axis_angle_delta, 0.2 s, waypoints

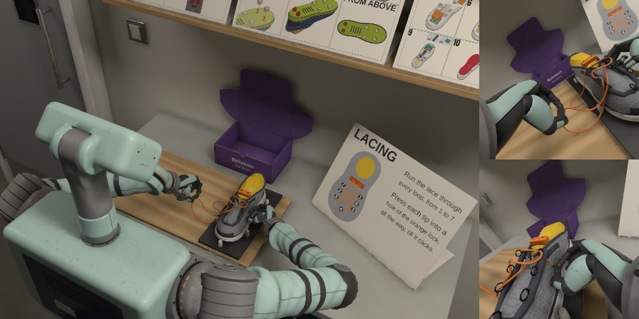R 523 -22 63, -3 89 -45, 100 0 -5, 0, tips 14 33 90, 16 45 91, 6 37 56. L 465 126 108, 14 -24 -96, -99 -3 -14, 0, tips 15 -34 91, 16 -43 93, 5 -38 52. Base. Camera -366 -492 1150, 66 37 -65, 49 -87 0

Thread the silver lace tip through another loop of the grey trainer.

right position: -0.1 -0.1 0.1; rotation: -0.53 0.31 0.79 0.1; gripper: 0.0; thumb: 0.1 0.5 -0.3; index: 0.1 -0.5 -0.2; middle: 0.0 0.0 -0.2
left position: 0.0 0.1 0.1; rotation: -0.79 0.61 -0.07 0.3; gripper: 0.0; thumb: 0.1 -0.8 -0.5; index: 0.2 0.8 -0.6; middle: 0.0 0.0 0.0
base: 0.0 -0.1 0.1
